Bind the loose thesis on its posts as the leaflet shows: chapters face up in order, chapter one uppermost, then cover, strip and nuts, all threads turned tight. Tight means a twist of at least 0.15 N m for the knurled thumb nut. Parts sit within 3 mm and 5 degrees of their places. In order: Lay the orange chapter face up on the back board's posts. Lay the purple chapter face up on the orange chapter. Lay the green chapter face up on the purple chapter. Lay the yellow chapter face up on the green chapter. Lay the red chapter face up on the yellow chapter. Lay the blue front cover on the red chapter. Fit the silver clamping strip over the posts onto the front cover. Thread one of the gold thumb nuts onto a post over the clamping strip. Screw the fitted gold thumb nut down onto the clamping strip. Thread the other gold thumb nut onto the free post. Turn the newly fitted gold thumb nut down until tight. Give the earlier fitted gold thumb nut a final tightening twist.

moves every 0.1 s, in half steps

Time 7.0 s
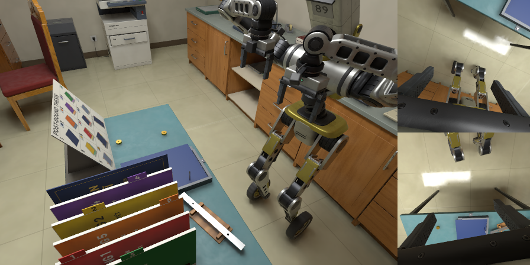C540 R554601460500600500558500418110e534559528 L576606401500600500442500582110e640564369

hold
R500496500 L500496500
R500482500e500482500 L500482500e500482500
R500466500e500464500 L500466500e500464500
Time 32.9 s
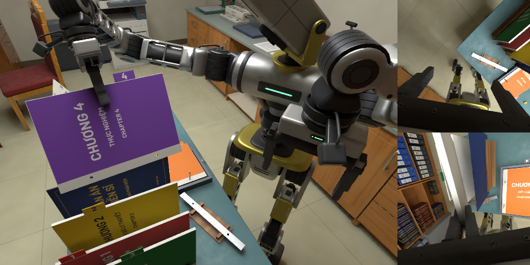C540 R447575366529584454458554573007e444573446 L546585316500600500416500554110e617543311

R454498585453484472500
R451522584453484470500
R449540582453486472500
R451558580452488474500
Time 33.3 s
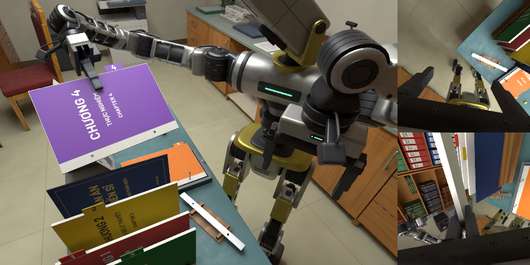C540 R436579384551555434466584543007e451580469 L546585316500600500416500554110e617543311

R458572577454492475500
R469584571460496478500
R482592568463498480500
R498600559469500482500
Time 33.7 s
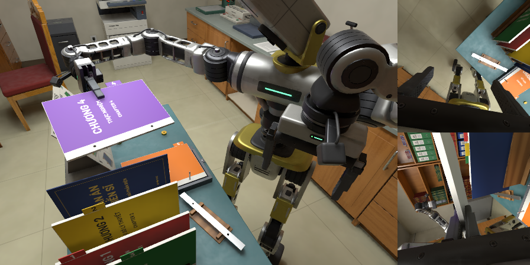C540 R429597400561523424480597513007e458580479 L546585316500600500416500554110e617543311

R512606551473504484500e504508509
R530608545480506486500e503510507
R541606539486508489500
R550604535490508490500
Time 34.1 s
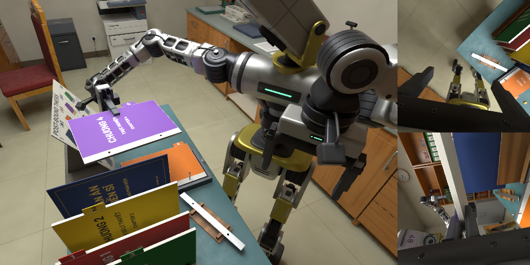C540 R434621410558504419491600498007e459581480 L546585316500600500416500554110e617543311

R555606531496508491500
R561606531499510494500
R564604529503510495500
R564600529505510495500
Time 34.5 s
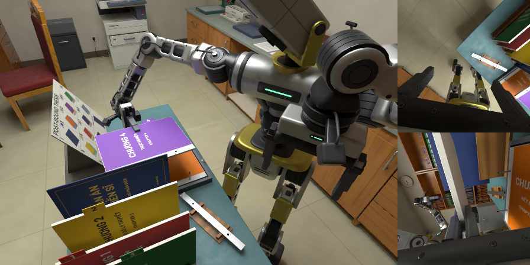C540 R447644417551500414496600498007e457583477 L546585316500600500416500554110e617543311

R560594528507510495500
R550576526509508498500
R539556520506506499500
R522530511504502499500
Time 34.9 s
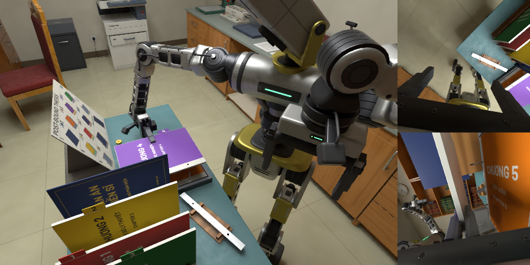C540 R458661422545505411497600504007e453589472 L546585316500600500416500554110e617543311

R507508504500500498500
hold
hold
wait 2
R500496498496500499500
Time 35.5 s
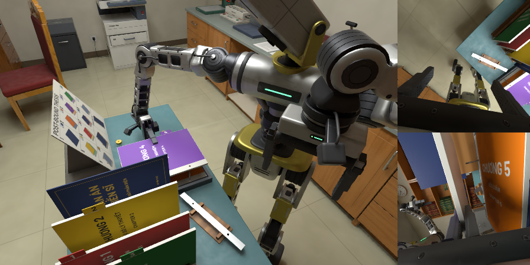C540 R458662423545506411497600505007e453590472 L546585316500600500416500554110e617543311

hold
hold
R500498500
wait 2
R500504498
R498510498
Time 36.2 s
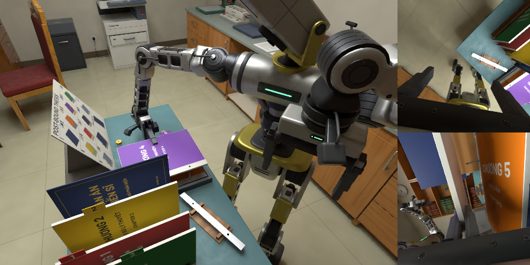C540 R458663422545505411498600505007e453590471 L546585316500600500416500554110e617543311

R498514498
R500516498
R500514500
R500510500
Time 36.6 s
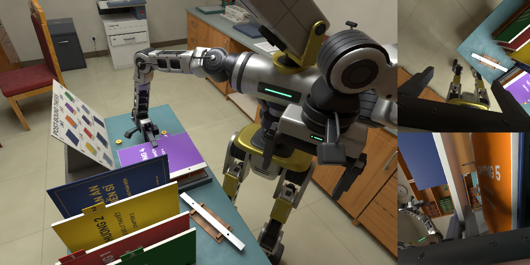C540 R458667422545505411498600504007e452594468 L546585316500600500416500554110e617543311

R500506500e502510500
R502504500
R500500500498500498500
hold
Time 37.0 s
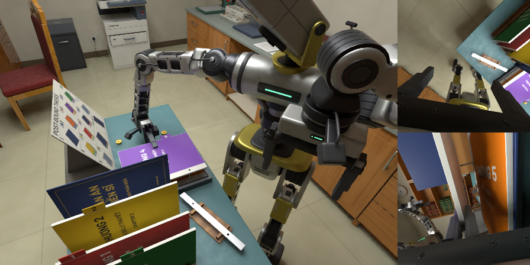C540 R458668422545505411498600505007e452595468 L546585316500600500416500554110e616544311

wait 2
R502500500
R502504500498498500500
R502506500
R502506500
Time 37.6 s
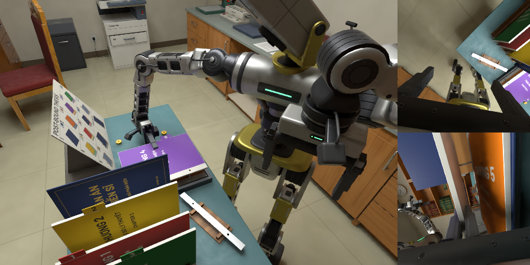C540 R458669422545505411498600504007e452596467 L546585316500600500416500554110e616544311

R500506500
R500506500
R500506500
R500506500e504508501
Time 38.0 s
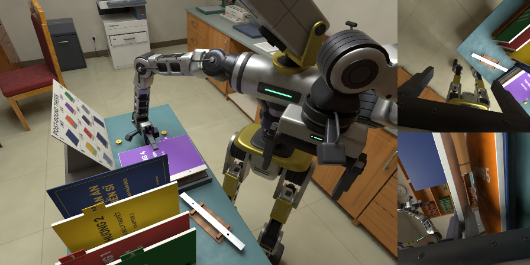C540 R458670422545505411498600504007e452598466 L546585316500600500416500554110e616544311

R500506500
R502506500500500500500
R502506498502500500500
R500506498504500503500
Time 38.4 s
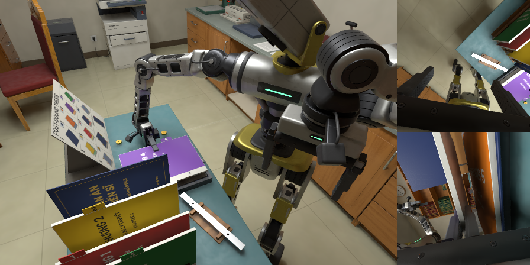C540 R458672422545506411497600506007e452599467 L546585316500600500416500554110e617543311

R500506500505500503500
R500506498505500503500
R500506498505500503500
R500506498506500501500
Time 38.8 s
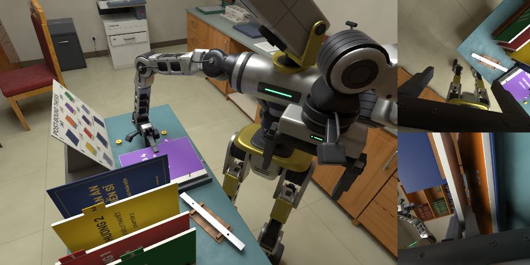C540 R458674422545513412494599511007e452597467 L546585316500600500416500554110e617543311

hold
R502500500500500500500
hold
hold
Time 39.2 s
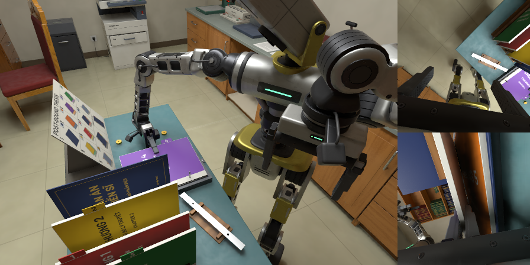C540 R458675422545515412493599514007e452597468 L546585316500600500416500554110e617543311

R500498500500500500523
hold
hold
R500500500
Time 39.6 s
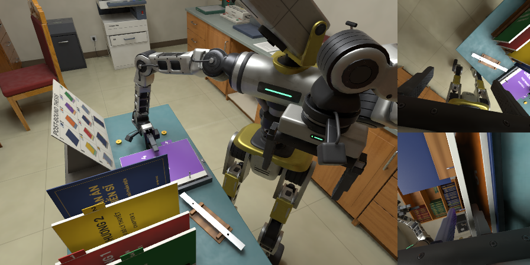C540 R458675422545515412493599514030e452596468 L546585316500600500416500554110e617543311

R500500500502500500500
R500500498513500507500
R503500496528500514500
R503502495541500518500
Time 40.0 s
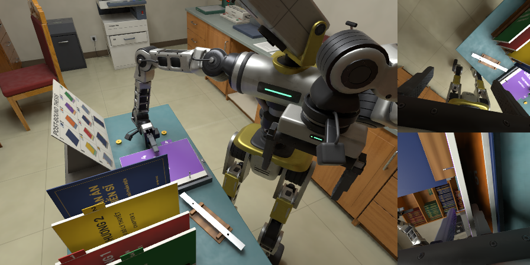C540 R459675421544526414489596524030e453591471 L546585316500600500416500554110e616543311

R503502495549500520500
R497502504547500522500
R491500516543498521500
R477502542535500517500
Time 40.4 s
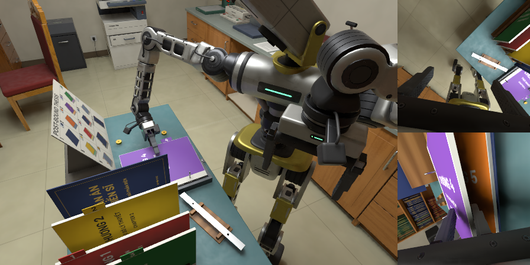C540 R458675422537560429475580554030e459576480 L546585316500600500416500554110e616543311

R468496557526500511500
R465472540514496503500
R469442504503492495500
R470418467497488485500
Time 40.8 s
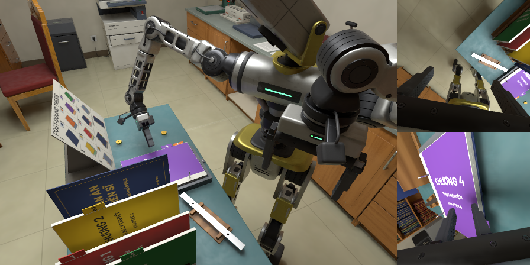C540 R451669429537569438471572563030e462569482 L546585316500600500416500554110e616543311

R469404443492484480500
R467398428490484478500
R469398420490484478500
R474402415492484480500
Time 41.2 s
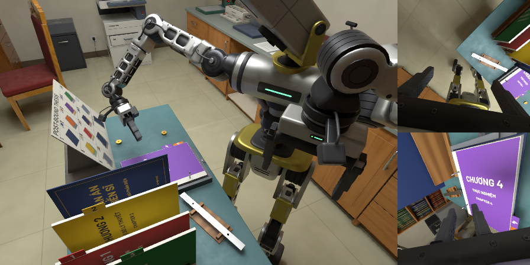C540 R444648415554559439475580555030e460569480 L546585316500600500416500554110e617543311

R475404411491486482500
R478408408493488484500
R480412404495488485500
R485416401496490487500
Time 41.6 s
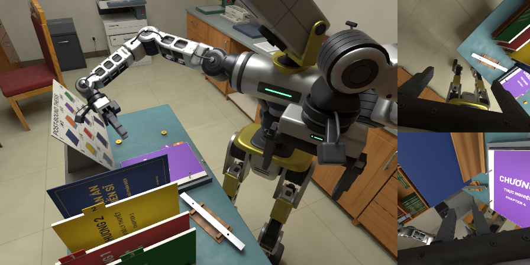C540 R439628396566549443480585549030e454579473 L546585316500600500416500554110e616543311

R488420398500492490500
R493426393503492495500e461560409
R498432389505492497500
R505442385510494502500
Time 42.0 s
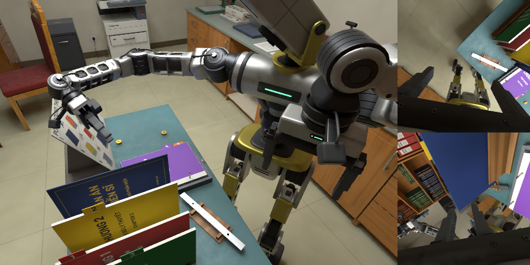C540 R438611373572547449480585549030e446592455 L546585316500600500416500554110e616543311

R511452384513496505500
R520462382518496512500
R526476381523498519500
R534492380527502526500
